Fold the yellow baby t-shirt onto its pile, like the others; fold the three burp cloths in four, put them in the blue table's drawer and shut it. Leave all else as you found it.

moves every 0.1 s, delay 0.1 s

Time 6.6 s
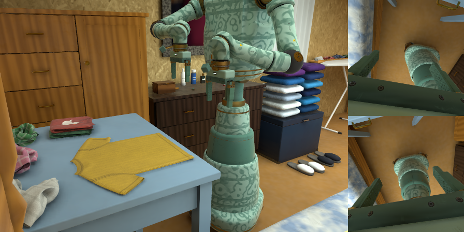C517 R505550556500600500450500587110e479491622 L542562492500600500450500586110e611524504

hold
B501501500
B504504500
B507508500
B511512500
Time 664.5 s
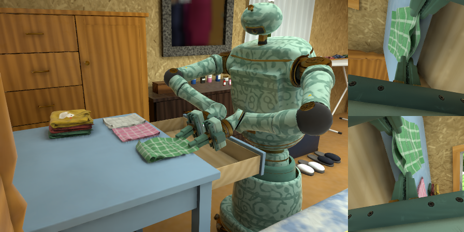C517 R500594481423531443473405484003e498548561 L512593460413531463527595515003e596555422

hold
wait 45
R501499500500500500506
hold
hold
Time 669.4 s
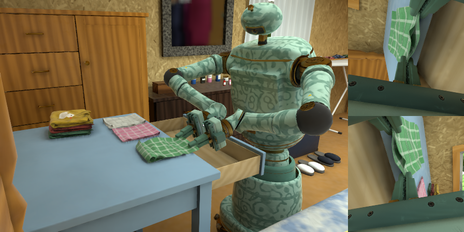C517 R500593482423531443473405484009e498548561 L512593460413531463527595515003e596555422

hold
R500500500500500500495
hold
hold
hold
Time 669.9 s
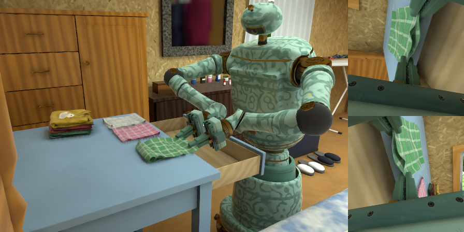C517 R500593481423531443473405484003e498548561 L512593460413531463527595515003e596555422

hold
hold
R501499501500500500490
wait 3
R499494499501500498500e499491499 L500494499501499498500
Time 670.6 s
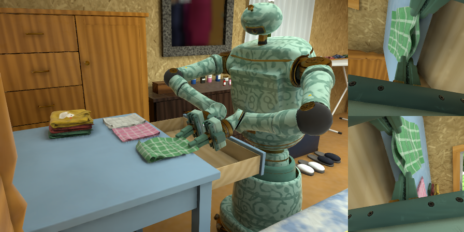C517 R500593482423531444473405484003e498548561 L512593460413531463527595515003e596555422

R498488499502500496500e497483501 L499488499503499496500
R498480499504500493500 L498481499504499493500
R498475498506500490500 L498476498505500490500
R498472498506500489500 L499473498506500489500
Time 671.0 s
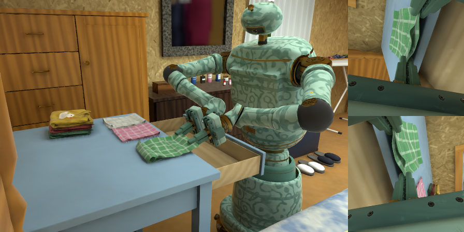C517 R499588481426538445467408481003e496539563 L511588460416539463534592520003e595549420

R499471498506500490500 L500472499506500490500
R500472499506500490500e498471505 L500471499506499490500e498470497
R499471499506500490500 L499470498506499489500e498467498
R499471499506500490500 L499470498506500489500e499468499
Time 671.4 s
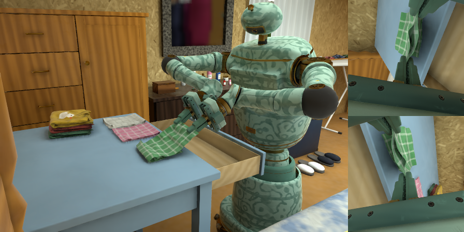C517 R499576480433554449453416473003e495527565 L511576459422554467547584528003e595537419

R500471499506500490500 L500471499506500490500
R502471499506500490500 L502471499506500490500
R502471499506500490500 L502471499505500490500
R503470500505500491500 L503470500505500491500
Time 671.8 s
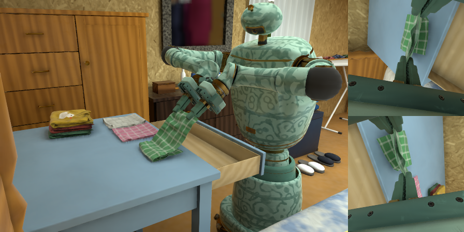C517 R499566479441565453443425467003e496520567 L511566458430566472557575533003e595528419

R504470500505500492500 L504470500504499492500
R505469501504500493500 L505469500504499493500
R507469501504500493500 L506468501504500493500
R508469502504500493500 L508469501504500493500
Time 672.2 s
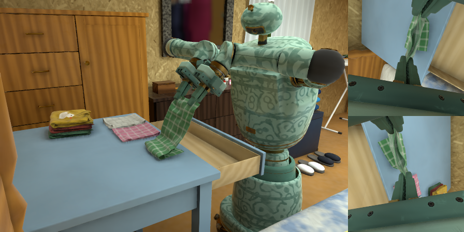C517 R501552479450576459434436462003e498509567 L513552458439576477566564539003e596516420

R508471502505500493500 L509470501504500493500
R509472502504500494500 L509472502504500493500
R510474503504500493500 L510473503504500492500
R514474505504501493500 L514474505504499492500
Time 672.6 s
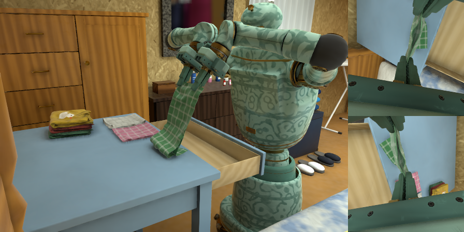C517 R504539480458583463428445458003e501501567 L516540459447583482572555542003e598507422

R518475507505500493500 L518475506504499493500
R523477509505500493500 L523476508504500493500
R526480511505500493500 L526479510504500492500
R527486513504500493500 L528485512504500492500
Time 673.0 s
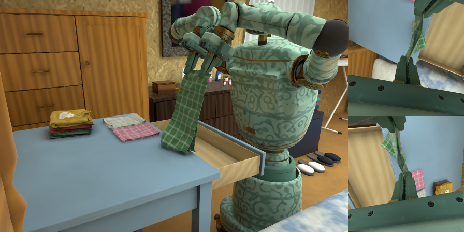C517 R512530483467589469423455455003e506493567 L524530462456589487577545545003e601499424

R527493514504500493500 L528492513504500492500
R528499514505500493500 L529499513504500493500
R530502515505501493500 L530503514504499493500
R531505516504500493500 L531505514504499493500
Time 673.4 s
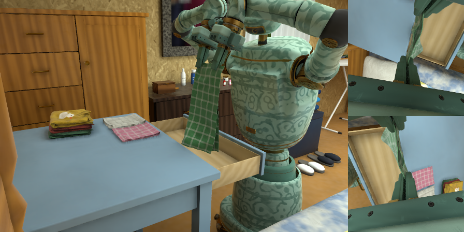C517 R524527488476593474419466453003e509488568 L536527468465593492581534547003e606495425

R529506516504500493500 L530506515504500493500
R525509515505500493500 L527509514504500492500
R522513513505500494500 L523513512504500492500
R519518511504500494500 L519518510503500493500
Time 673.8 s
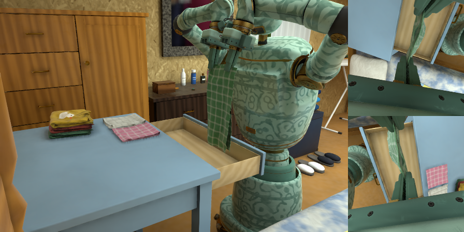C517 R534529494484596478416475451003e510487569 L546529473473596497584525549003e610493425

R515521510503500494500 L516521508503500494500
R510519507503500495500 L511519506502500496500
R507516505502500497500 L508515504502500497500
R504509503 L505509502501500498500
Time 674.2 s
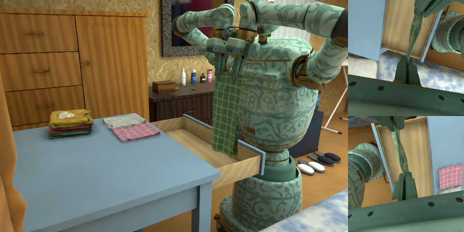C517 R541537498492598482415484450003e508489568 L553537477481598501585516550003e610495423

L502504500
hold
hold
hold
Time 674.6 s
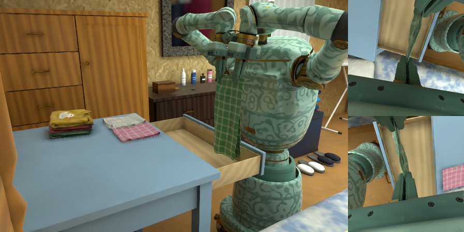C517 R542539498493598483415485450003e508490568 L554539477482598503586514550003e610497423

R499500501501500500500
hold
hold
hold
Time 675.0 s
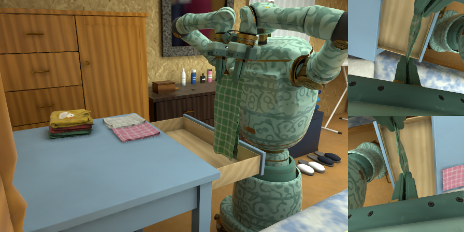C517 R542539498493598483415486450003e508490568 L554539477482598503586514550003e610497423

hold
hold
hold
hold
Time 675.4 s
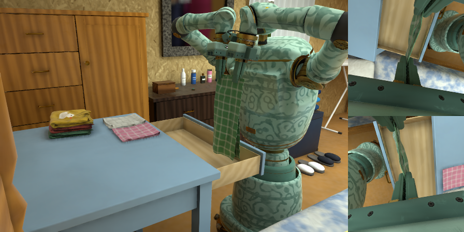C517 R542539498493598483415486450003e508490568 L554539477482598503586514550003e610497423

hold
hold
hold
hold
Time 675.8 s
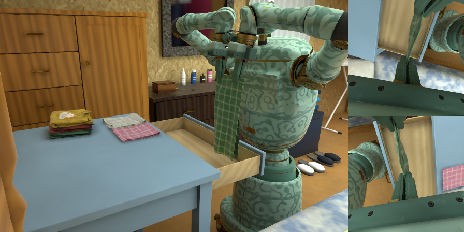C517 R542539498493598483415486450003e508490568 L554539477482598503586514550003e610497423

hold
hold
hold
R503504503 L504504502
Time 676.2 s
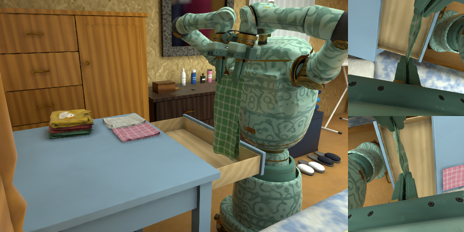C517 R542539498493598483415486450003e508490568 L554539477482598503586514550003e610497423

R507508505501501500500 L508508504
R507513505e497507496 L508513504
R504516503 L504516502499500499500
R496517498501500499500 L496518497
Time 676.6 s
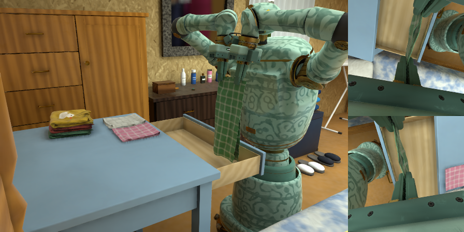C517 R544543500493598484414486451003e507492567 L556543479482598502586514550003e610498422

R489517495 L489518493
R484518492500500500500 L485518490
R483518491 L483518490
R483517491 L484517490499500501500
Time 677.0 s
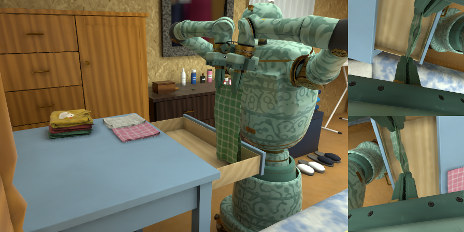C517 R540550497494599485414487451003e504498566 L552550476483599502586513550003e607503420

R484517492499500502500 L485517490
R485517492 L485517491499500502500
R485517492 L485517491
R484517492500500501500 L485517491498500502500
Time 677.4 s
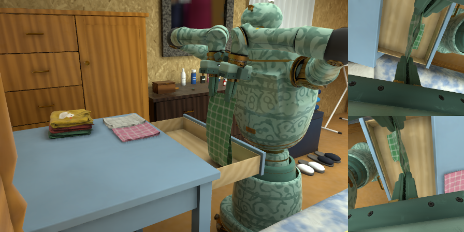C517 R533557493492598484414485451003e501504564 L545557472482598501586515549003e604509419

R484517492499500502500 L485518491
R485517492 L486518491
R485517492 L486517491499499502500
R485517492499500501500 L486517491
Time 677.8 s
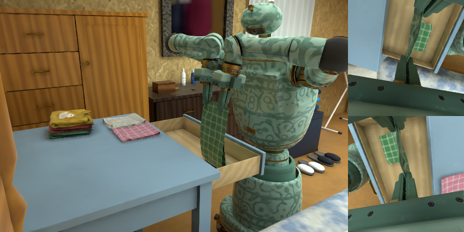C517 R527564490491598483414484451003e500510563 L539564469481598500585516549003e601514419

R485517492499500502500 L485517491499500502500
R485517492499500502500 L485517491
R485518492 L485518491499500501500
R485518492499500502500 L486518491499500502500
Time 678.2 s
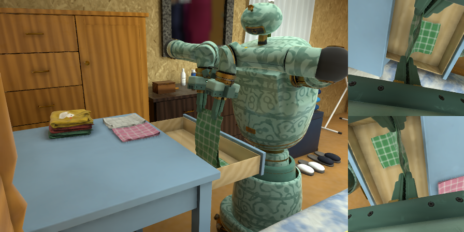C517 R522570487490598482415482451003e499515562 L534570466479598500585518549003e599518418

R485518492 L486517491
R485517492 L486517491499500502500
R485517492499500501500 L485517491
R485517493 L485517491
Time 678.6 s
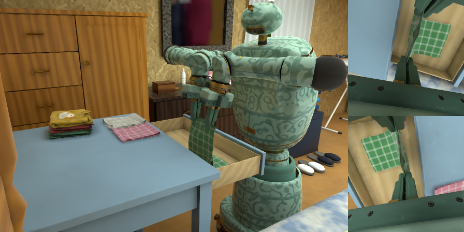C517 R516577483488598482415481451003e498521561 L528577462478597499585520549003e597524418

R485517493499500502500 L486517491499500501500
R486516493 L487516492498500502500
R487514493 L488514493
R489511495 L490511494
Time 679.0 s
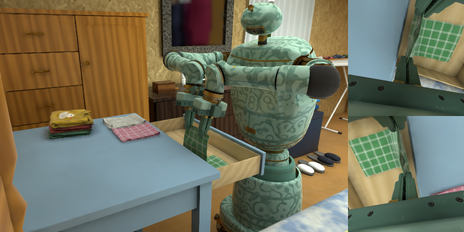C517 R510584480487597481415479451003e498527560 L522584459476597498584521549003e594529419

R493508497 L493508495
R496505499
hold
R499500501500500501500
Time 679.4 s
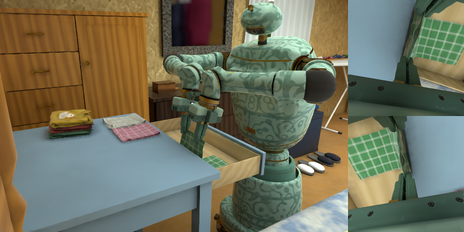C517 R507587478487597481415479451003e498530559 L518587457476597498584522549003e593531420

R500500501
hold
hold
hold
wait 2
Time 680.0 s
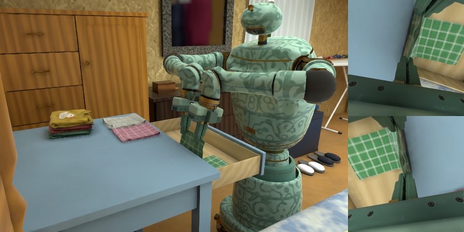C517 R507587478486597480416478451003e498530559 L518587457476597498584522549003e593531420

R503501502 L504501502
R506502504 L507502505
R511503507500500501500 L511503508
R514504508499500501500 L514505509
R514506509 L515507510
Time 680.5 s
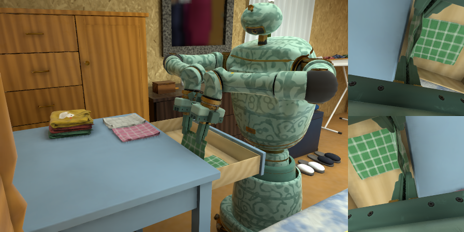C517 R510588480485597480416477451003e497530560 L521588459475597497584523549003e594532419

R514507509 L515508510
R514509509 L515509510
R514511509 L514511509
R514512509 L513512508
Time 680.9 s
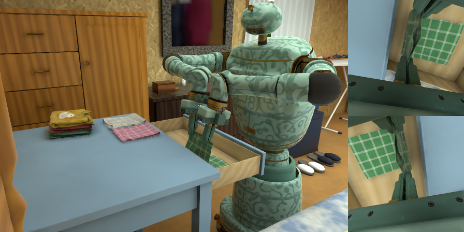C517 R515592483485597480416477451003e497531561 L527592463475597497584523549003e596534418

R513512508 L513512508
R513512508 L513512509
R512512508 L513512509
R512512509501500499500 L512513508
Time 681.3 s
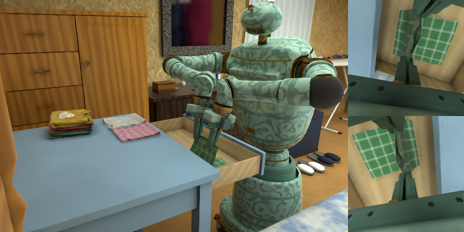C517 R521597487485597480416477451003e496533561 L533597466476597497584523549003e597536418

R511513509 L512513508501501499500
R511514508 L512514508
R511514508 L511514507
R511514507500500499500 L511514507500500499500
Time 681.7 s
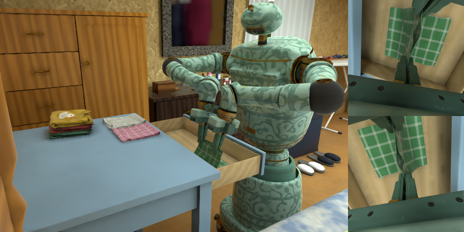C517 R525603490486597480416478451003e497536561 L537603469476597498585522549003e598540417

R511514507501500498500 L511514507501500499500
R511514507 L511515507501500498500
R511515507501500498500 L511515507501500498500
R510515507 L511515507
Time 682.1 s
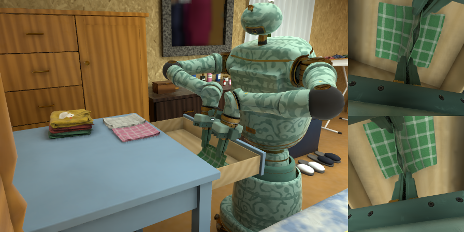C517 R529608493488597481415480451003e497539561 L541609472478598499585520549003e598543418

R510515507501500498500 L510515506501500499500
R509514506 L509514505501500498500
R508513505501500499500 L508513505
R506510504501500499500 L506510504
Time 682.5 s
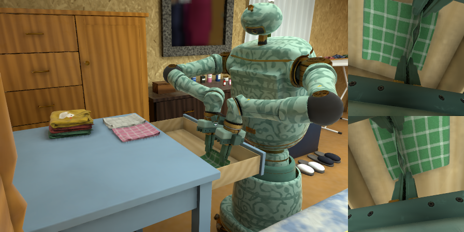C517 R533615495490598482415482451003e497544561 L545615474480598500585517549003e599547418

R504507503 L505507503
R502503502
L501501501
hold
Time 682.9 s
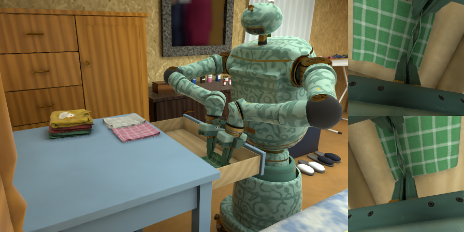C517 R535618496491598483415484451003e498546561 L547618476481598500585517549003e599549419

hold
R503499501500500499516 L504499502501500499516
R506498503501500498521 L507498505502500497521
R511497506502500496500 L511497507503500496500
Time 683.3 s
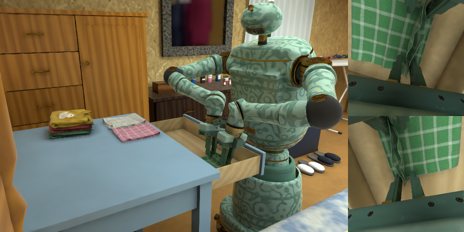C517 R535618497492598483414485451024e498546561 L548618476482598501586515549024e599549419

R514496508502500496500 L513495508503500496500
R515493508503500496500 L514493508503499496500
R513490507503500496500 L513490507502500496500
R508487504 L508487504501500497500
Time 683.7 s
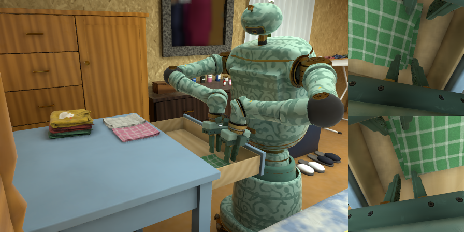C517 R541616500497599487414491450024e498545561 L553616479487599505586508550024e600548418

R503485502 L503485502
R500483501e499491502 L500483501
R500482501 L500482500
R500482500 L499481500
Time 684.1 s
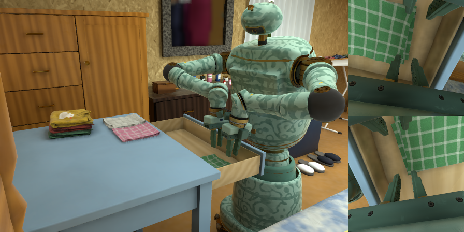C517 R542609500499599488414493450024e497540561 L554609480489599506586507550024e599542417

R500483500 L499483500
R498483499499500501500 L498483499499500501500
R498484499 L498483498499500502500
R497484498499500502500 L497484498
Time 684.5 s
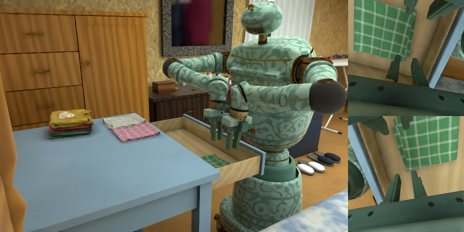C517 R541602500498599487414492450024e497535561 L553602480488599505586508550024e599537417

R495484497 L495484497499500501500
R494484496 L493484496499500501500
R493484496499500501500 L492484496499500502500
R492484496499500502500 L492485496
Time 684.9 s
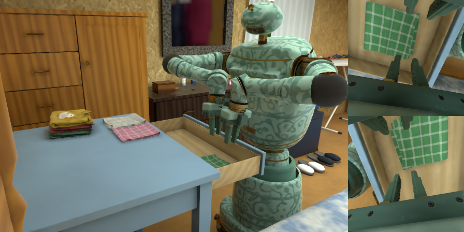C517 R539595498496599486414490450024e497530562 L551595478486599504586510550024e599533417

R492485496499500502500 L492485495499500501500
R491486495 L491486495499500501500
R492488495500500501500 L491487495499500502500
R494490497500500501500 L494490496
